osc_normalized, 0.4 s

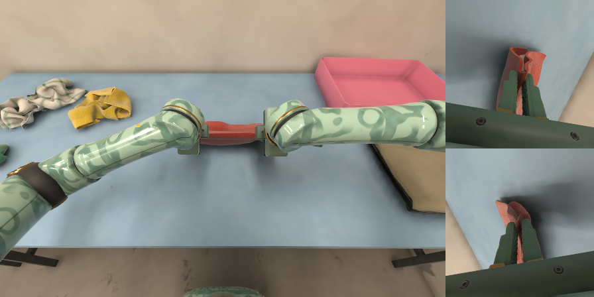R 534 -126 87, 61 -2 -79, -79 0 -61, 8. L 541 79 85, 61 1 -79, 79 -2 61, 9. Base. Head 0 52. Camera 176 0 485, 62 0 -79, 0 -100 0

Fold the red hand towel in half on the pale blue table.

[-0.273, 0.008, -0.129, -0.001, 0.029, -0.002, 0.91, -0.273, 0.005, -0.137, 0.002, 0.039, 0.008, 0.91, 0.000, 0.000, 0.000, 0.000, 0.000]
